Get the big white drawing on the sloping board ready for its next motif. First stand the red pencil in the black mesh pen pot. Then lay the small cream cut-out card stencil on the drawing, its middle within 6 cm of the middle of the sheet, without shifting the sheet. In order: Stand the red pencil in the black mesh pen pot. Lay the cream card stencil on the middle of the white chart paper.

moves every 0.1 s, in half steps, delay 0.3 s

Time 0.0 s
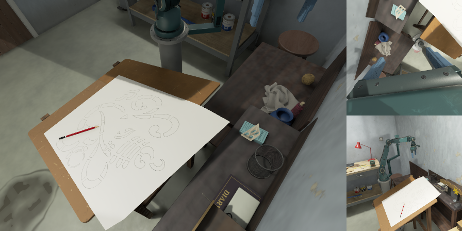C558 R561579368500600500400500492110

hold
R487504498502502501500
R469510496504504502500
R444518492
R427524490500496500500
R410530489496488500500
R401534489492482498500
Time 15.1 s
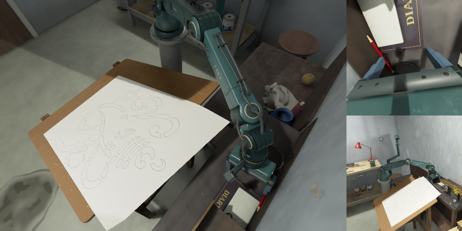C558 R549663290512598481425521562110

hold
R503500499
hold
hold
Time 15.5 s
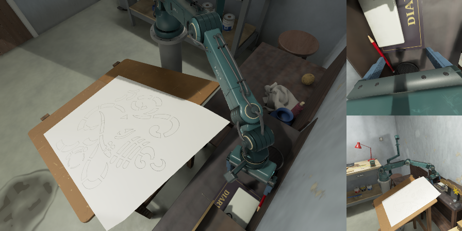C558 R550663290512598481425521562110

hold
R501500498
hold
R500500500
hold
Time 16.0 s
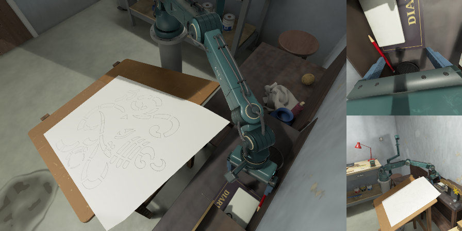C558 R550663289512598481425521562110

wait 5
R500502500
hold
R498504499
hold
R500504500
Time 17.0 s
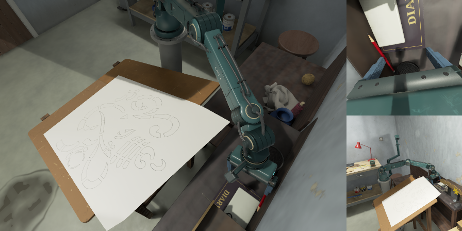C558 R550663289512598481425521562110

hold
R500502500
R500502500
R500504500
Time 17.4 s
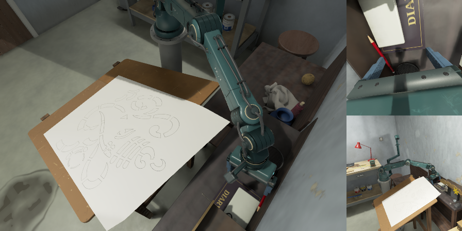C558 R550664289512598481425521562110

hold
R499504502
hold
hold
R500504500
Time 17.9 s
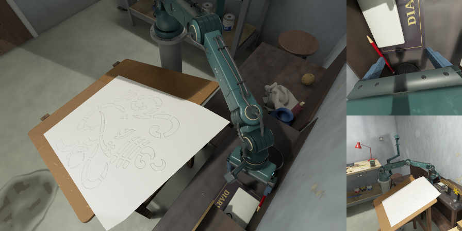C558 R550664289512598481425521562110

hold
R500500500500500500500
hold
hold
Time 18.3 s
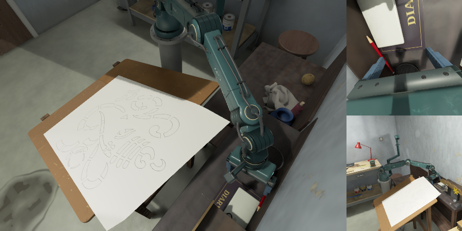C558 R550664289512597481425521562110

hold
hold
hold
hold
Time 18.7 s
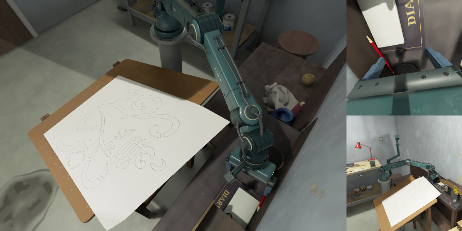C558 R550664289512597481425521562110

R500502500502500501500
hold
R499504502
hold
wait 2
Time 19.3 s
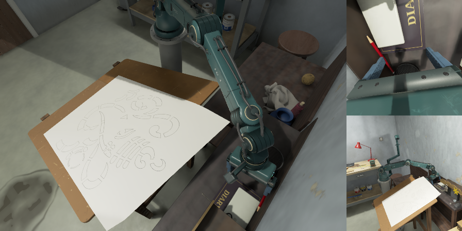C558 R550664289512598481425521562110

R498504504
R496504503
R496504503
R496504504
R496504504
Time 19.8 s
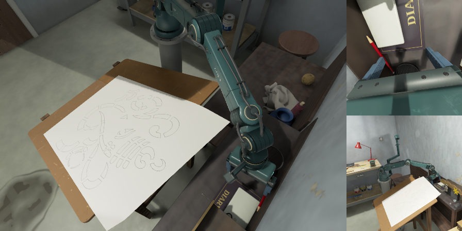C558 R550665289512597481425521562110

R496504504
hold
R496504504
R496504504
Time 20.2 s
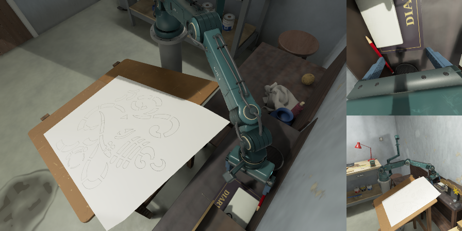C558 R549665290512597481425521562110

R496504504
R496504503
hold
hold
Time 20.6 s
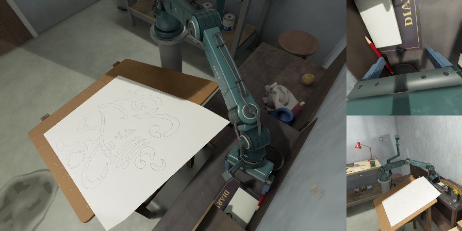C558 R549665290512597481425522562110

hold
hold
R500498500
R500496500
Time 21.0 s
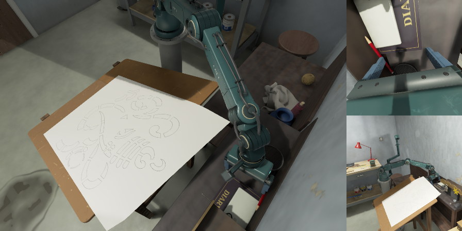C558 R548665291512597481425521562110

R504496496
R510498494
hold
R504502497
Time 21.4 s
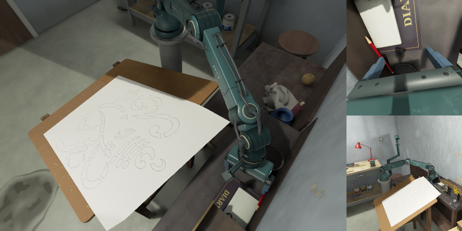C558 R548664290512598481425521562110

hold
hold
hold
R500502500
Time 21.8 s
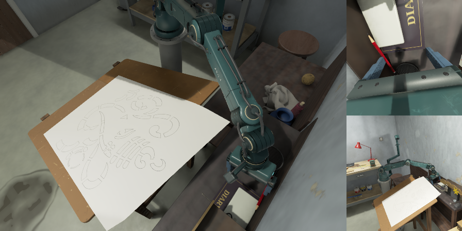C558 R550664289512598482425521562110

R500504500
hold
R499506502
hold
R499504502
R496504503
R496504504
R496504504
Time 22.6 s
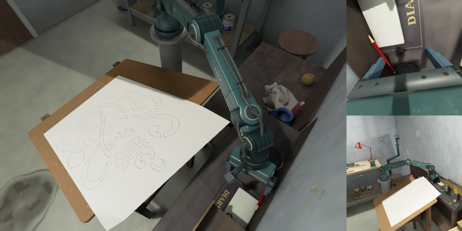C558 R550664289512597481425521562110

R493504505
R493504505
R493504505
R493504505
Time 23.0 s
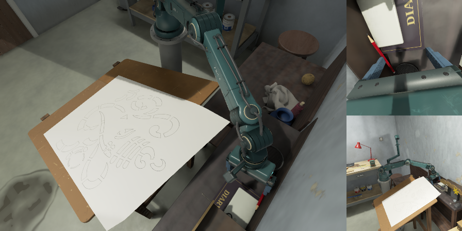C558 R550664290512597481425521562110

R493504505
R493504505
R493502505
R493502505
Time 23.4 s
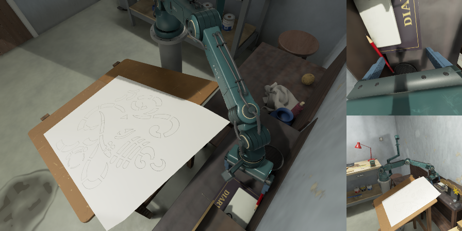C558 R548664291512597481425521562110

R496504504
R496504503
hold
R499502502
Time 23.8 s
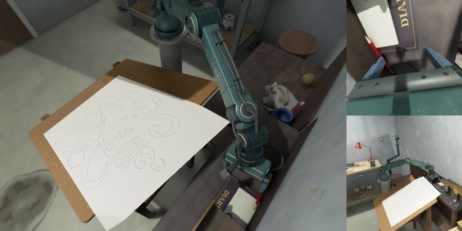C558 R547665292512597481425521562110

hold
hold
hold
R500496500
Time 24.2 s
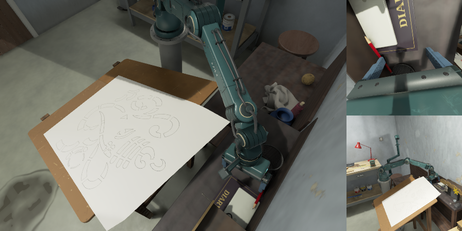C558 R547665292512597481425521562110

R503492499
R512492490
R520498483
R515504487
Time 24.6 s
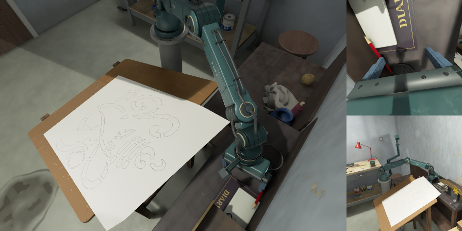C558 R547665292512598481425521562110

R507506495
R501508498
R501510498
R500508500
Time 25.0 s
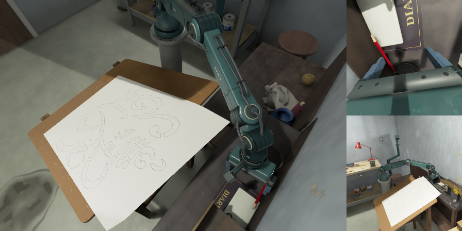C558 R549664290511598482425521562110

hold
R496500503
R494500504
R490500506
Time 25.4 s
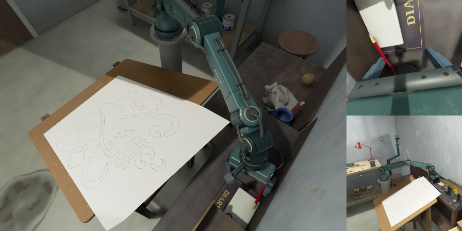C558 R550666290511598482425521562110

R492500507
R493500505
R496498503
R496488503
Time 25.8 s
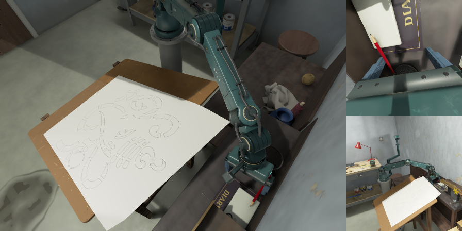C558 R549666290512598481425521562110

R499478502
R502470501498500495500
R504468502497498487495
R504468500496494480500
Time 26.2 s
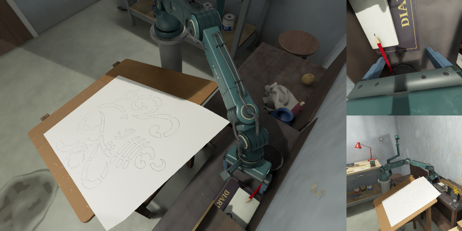C558 R548665291512598482425521562110

R509470500495492475500
R513472500494492472500
R517476497494494472500
R521490495494494472495
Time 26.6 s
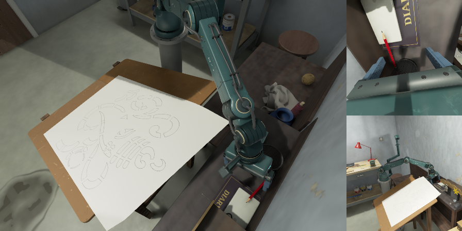C558 R548658291520596480425528560110

R522502491494492472500
R521512493495492475495
R514512494495494478500
R511514496497496483495
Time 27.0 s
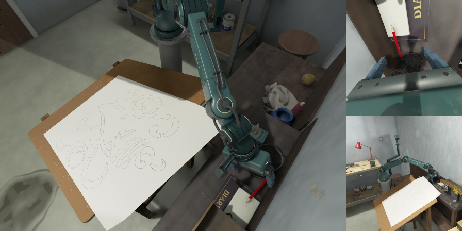C558 R552654291539589477430545555100

R507512495497498487500
R505510498499498493495
hold
R500500500501500498495
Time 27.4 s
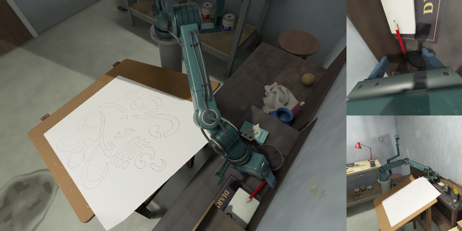C558 R555656289554581476436558550090

R501500498
R500500500500500500495
hold
R500500500500500500495
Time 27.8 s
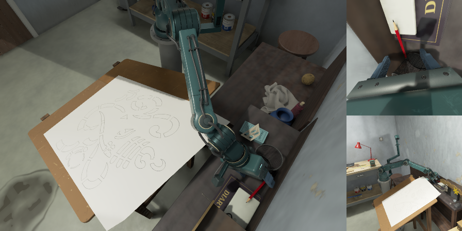C558 R556657289557579476438560550080

hold
R500502500500500500495
R500500500
R500500500500500500495
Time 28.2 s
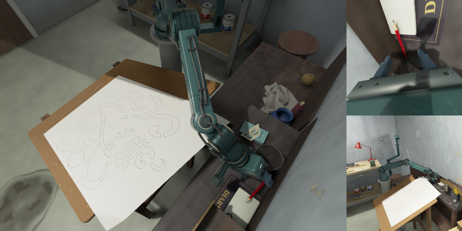C558 R556657289557579476438560550070

hold
R500500500500500500495
hold
R500500500500500500495
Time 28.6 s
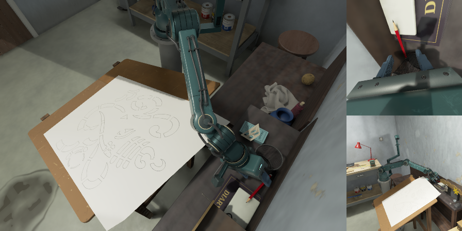C558 R556658289557579476438560550060

hold
R500500500500500500495
hold
R500500500500500500495
